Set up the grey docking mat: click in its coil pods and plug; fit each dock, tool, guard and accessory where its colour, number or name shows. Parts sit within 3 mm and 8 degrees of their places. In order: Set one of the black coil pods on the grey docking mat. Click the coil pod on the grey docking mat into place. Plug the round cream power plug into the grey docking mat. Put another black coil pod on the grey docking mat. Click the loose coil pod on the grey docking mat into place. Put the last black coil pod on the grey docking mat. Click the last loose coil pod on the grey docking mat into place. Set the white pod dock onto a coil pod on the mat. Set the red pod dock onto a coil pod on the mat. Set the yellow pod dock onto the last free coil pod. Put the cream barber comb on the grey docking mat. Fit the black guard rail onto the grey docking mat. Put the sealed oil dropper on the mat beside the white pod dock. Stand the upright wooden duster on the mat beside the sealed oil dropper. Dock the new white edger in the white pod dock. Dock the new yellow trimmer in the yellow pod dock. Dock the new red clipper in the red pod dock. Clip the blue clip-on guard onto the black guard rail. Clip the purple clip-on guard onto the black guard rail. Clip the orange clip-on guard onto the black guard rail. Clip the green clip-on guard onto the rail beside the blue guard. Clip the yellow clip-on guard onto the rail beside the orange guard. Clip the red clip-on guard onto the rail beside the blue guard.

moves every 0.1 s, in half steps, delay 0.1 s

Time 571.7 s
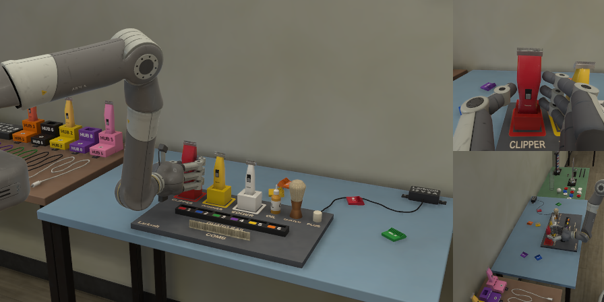C520 R471655649544509589590502456048t500463676i530535678m500534677r470535678e450555559

hold
R495498492
R492498483
R487496468
R480496460
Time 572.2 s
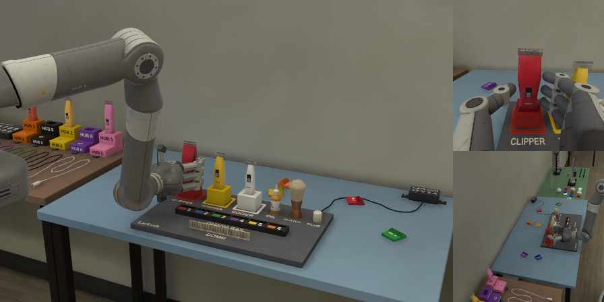C520 R470655648544509589590502456049t500463676i530535678m500535678r470536678e450554558

R483496466
R489498479
R495500490
hold
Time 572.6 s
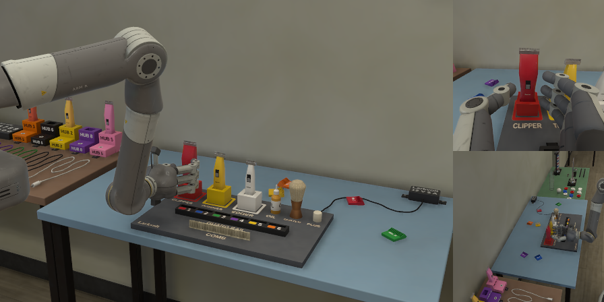C520 R467654640544509589590502456049t500463676i530535678m500535678r470536678e453554554

hold
hold
Rt500497501i500505501m500503500r500505501
Rt500483505i500521503m500516504r500520503
Rt500464505i500551500m500536504r500551500
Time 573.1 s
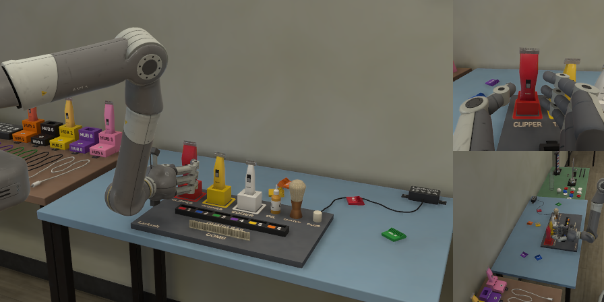C520 R466654640544509589590502456052t500461676i530538679m500537679r470538679e453554554

Rt500453500i500568489m500546500r500574484
Ri500557482m500538496r500564476
Rt500479496
Rt500488496i500515489r500516488
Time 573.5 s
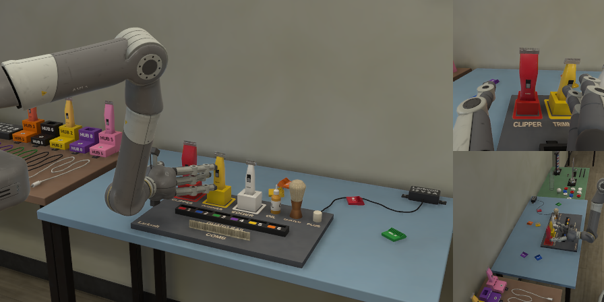C520 R466654640544509589590502456146t500417679i530609669m500586680r470615665e453554554

Ri500513490
Rm500501499
R500490500t500505499m500492499
R500476500t500511499m500489499
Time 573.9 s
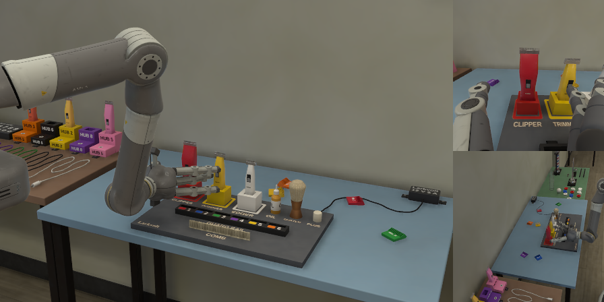C520 R466654640544509589590502456152t500409676i530624657m500589679r470625657e453554554

R500450500t500510499m500489499e489450498
R500418500t500509499m500489499e481418493
R499398502t500507500m500488500e473398483
R500394500t500507500m500487500e467396477
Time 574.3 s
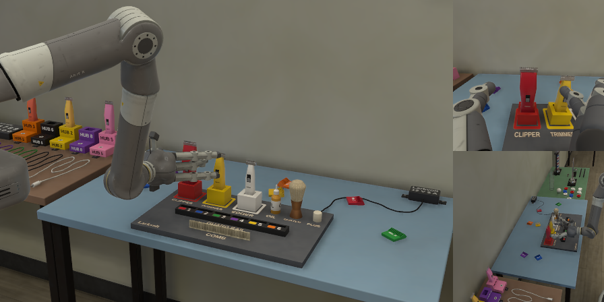C520 R466640640544509589590502456128t500422676i530625657m500573678r470625657e451543553

R500410500t500507500m500487501
R500440500t500507499m500487500
R502468501t500508499m500488500
R502488501t500508500m500488500
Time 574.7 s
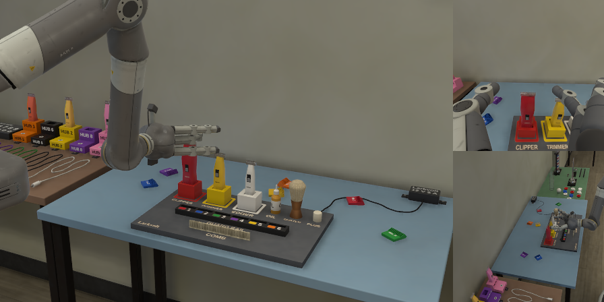C520 R466623640544509589590502456104t500430676i530625657m500557678r470625657e444524548

Rt500509500m500488500
Rt500510500m500488500
Rt500510500m500489500
Rt500510500m500495500
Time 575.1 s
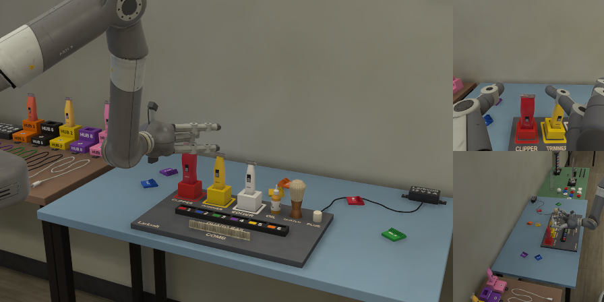C520 R466622640544509589590502456080t500440676i530625657m500543678r470625657e444523548

Rt500510500m500496500
Rt500511500m500498500
Rt500512500 B505500500
Rt500501500m500497500 B516500500
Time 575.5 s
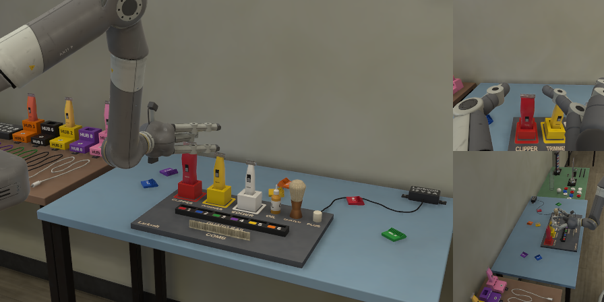C520 R466622640544509589590502456063t500452676i530625657m500538678r470625657e444523548

Rt500505499i500498502m500490498r500497503 B531500499
Rt500504500i500499500m500501500r500500499 B544500498
Rt500505500m500503500 B552500497
Rt500504500i500502498 B554500497
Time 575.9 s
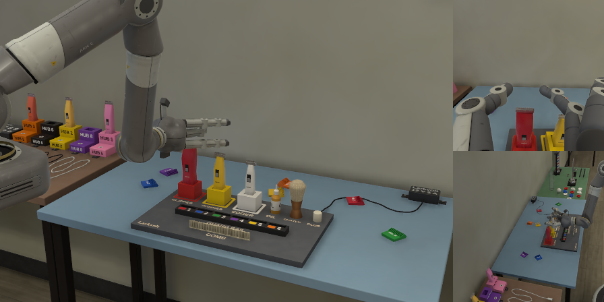C520 R475622653544509590590502456054t500457676i530622659m500534678r470623659e451523558

Ri500503497r500503497 B551500498
Ri500503497r500503497 B541500499
Ri500505496r500503497 B528500499
Ri500505496 B513500500
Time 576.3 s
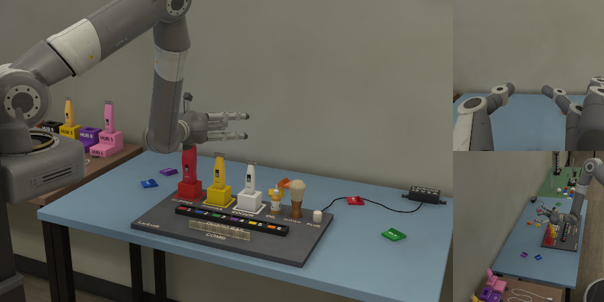C520 R489623669544509589590502456054t500460676i530620661m500537678r470620661e465523575

Rr500503497
Rr500506495
hold
Rr500505496
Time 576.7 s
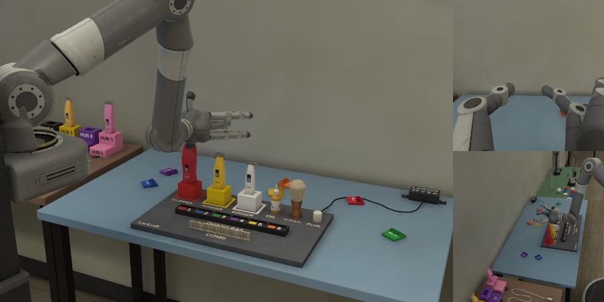C520 R490622669544509589590502455054t500460676i530624657m500537678r470620661e467523577

Rr500503497
hold
hold
hold
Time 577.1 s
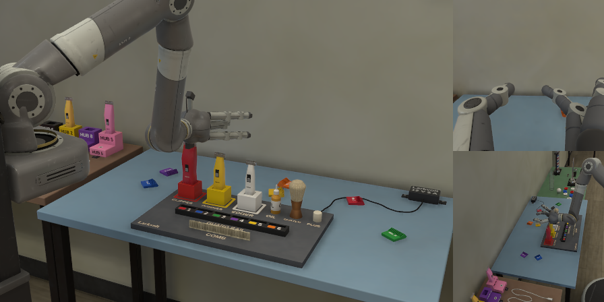C520 R489622670544509589590502456054t500460676i530625657m500537678r470624657e467523577

R494494501494500494500
R486494503488498485500
R467512508473494467500
R452536513459490449500
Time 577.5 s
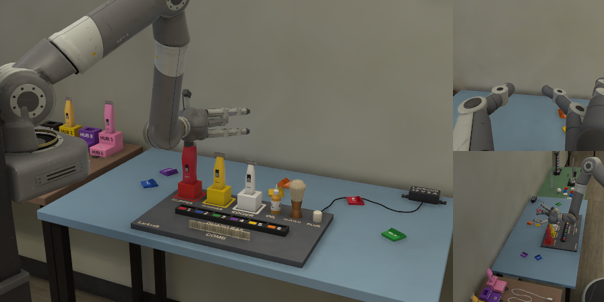C520 R487622670544511589590491457054t500460676i530625657m500537678r470625657e465521579

R444552515451484439500
R439560514447480437500e428500578
R439560514445478440500e414494574
R443556516444476447500e408484561
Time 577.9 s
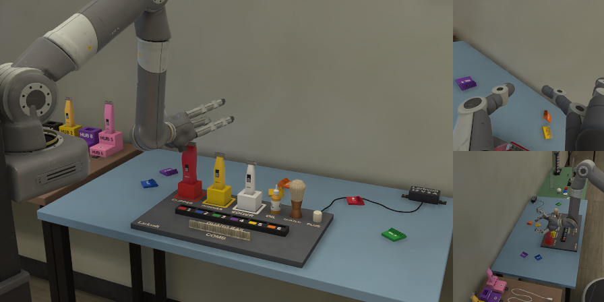C520 R474634673540525588577438483054t500460676i530625657m500537678r470625657e452520593

R448550515442472457500e406470543
R452544513439468465500
R456540510440466475500
R462536512442466483500
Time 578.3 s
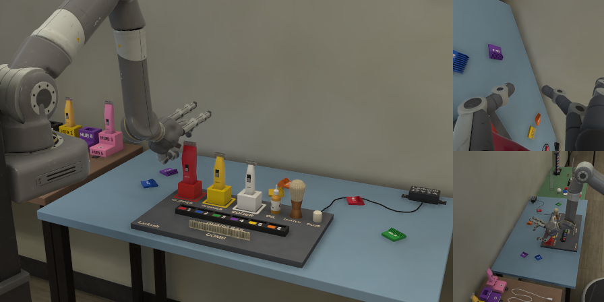C520 R463646677532551580551420531054t500460676i530625657m500537678r470625657e432515604

R468532511445466490500
R470528510448466496500
R476524509452468501500
R481524505457470504500e567502471
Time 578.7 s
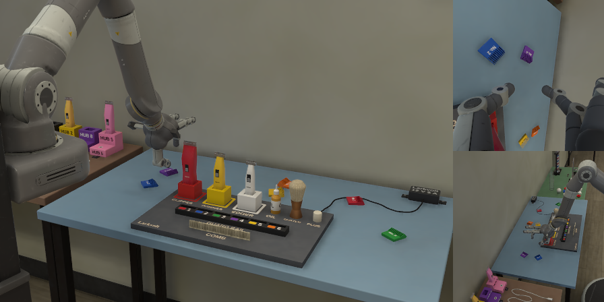C520 R455654679517578561531437571054t500460676i530625657m500537678r470625657e422510604

R482522506461470506500
R484520507464470509500
R483520508468470511500e605552471
R482520510469468512500e577560489
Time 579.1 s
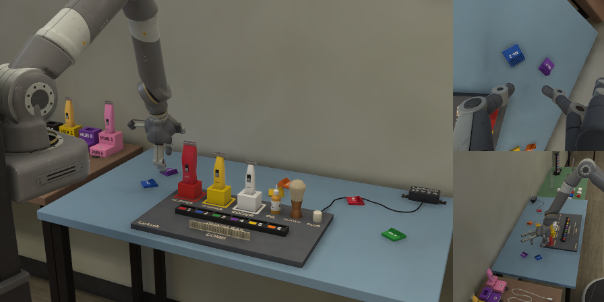C520 R451659680503593538513462592054t500460676i530625657m500537678r470625657e440513598

R478524510469464516500e561572504
R478526510467462520500
R476528509469460521500
R476530509469460523500e500592549
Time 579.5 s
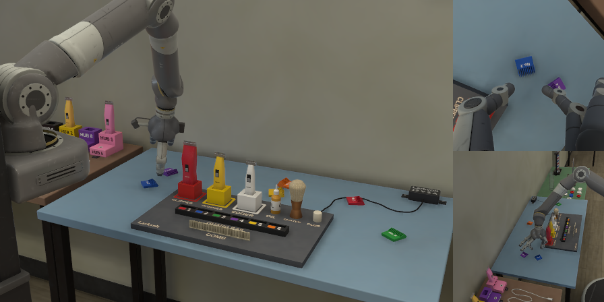C520 R446664682484598512489486598054t500460676i530625657m500537678r470625657e453528598

R476532509471464524500e473592563
R480530509481474519500e472574549
R488524504491484511500
R496512500497492505500
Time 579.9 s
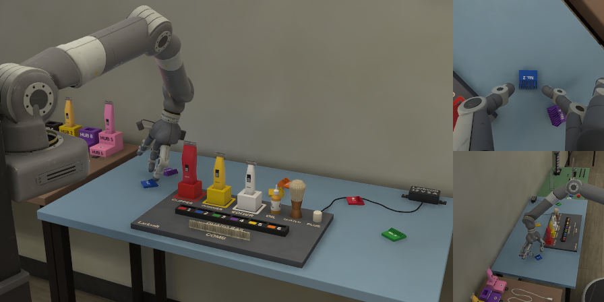C520 R441671683469595490466499594054t500460676i530625657m500537678r470625657e451547609

R501504498499498502500
R500500500
hold
R500500500
R500510500
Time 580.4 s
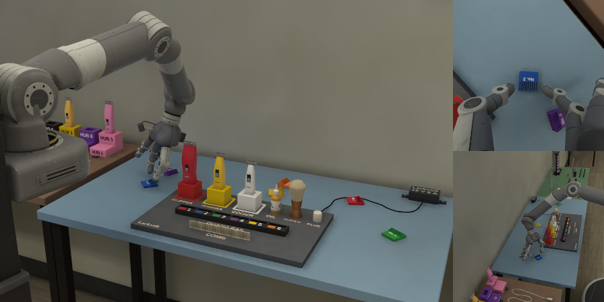C520 R440672683468594488464500593054t500460676i530625657m500537678r470625657e450551611

R501520498
R501526498
R500524500
R500514500
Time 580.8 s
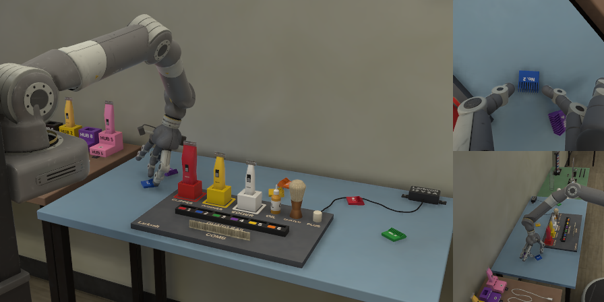C520 R441676683468594488465500594054t500460676i530625657m500537678r470625657e450554612

hold
hold
Rt500504500m500496500
Rt500511500m500489500
Rt500503500i500498501m500496500r500498502
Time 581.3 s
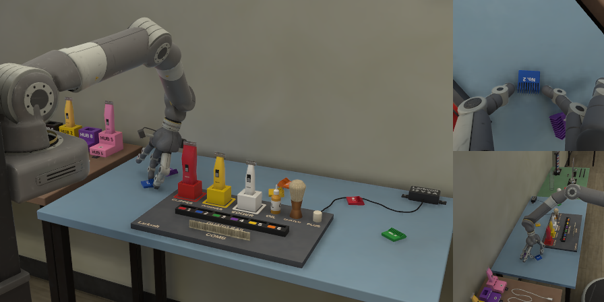C520 R441677683468594488465500594053t500460676i530625657m500537678r470625657e450555612

Rt500503499i500496504m500496499r500493506
Rt500503499i500493506m500496499r500493506
Ri500492506r500493506
Rr500494505
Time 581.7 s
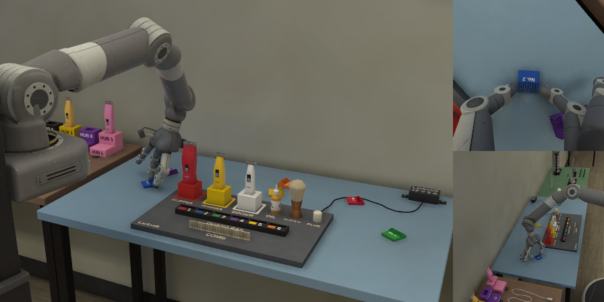C520 R441677683468594488465500594043t500465675i530621660m500531677r470620661e450555612

Ri500495504r500496503
Ri500496503r500499501
hold
hold
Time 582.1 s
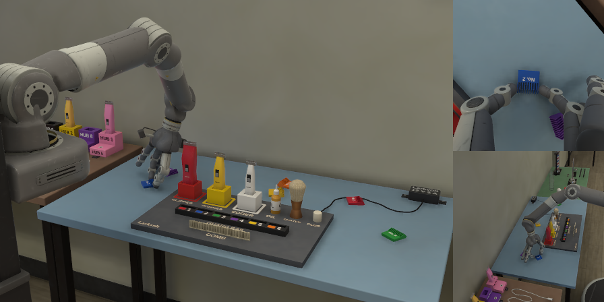C520 R441677683468594488465500594042t500465675i530613666m500531678r470615665e450555612

R500488500i500499501r500501499
R500474500
R500466500
R501470498
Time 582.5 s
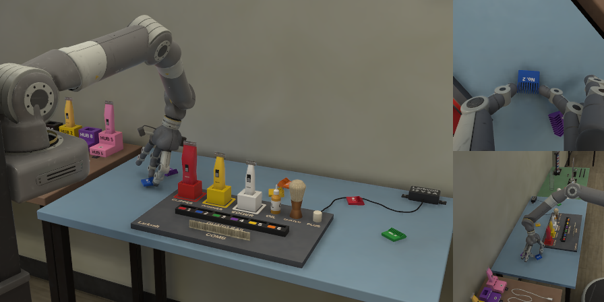C520 R441675683468594488465500594042t500466675i530611668m500531678r470614666e450553611

R500484500
R500496500t500503500i500501499
hold
hold
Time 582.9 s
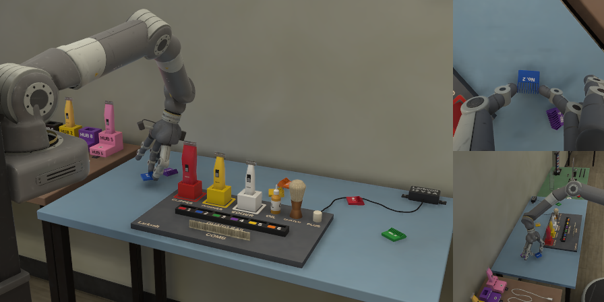C520 R441671683468594488465500594042t500466675i530611668m500531678r470613667e450550611

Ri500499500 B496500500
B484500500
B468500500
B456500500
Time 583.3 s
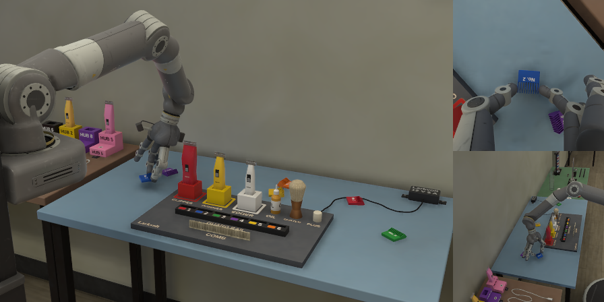C520 R438671680468594488465500594042t500466676i530610668m500531678r470613667e448550608

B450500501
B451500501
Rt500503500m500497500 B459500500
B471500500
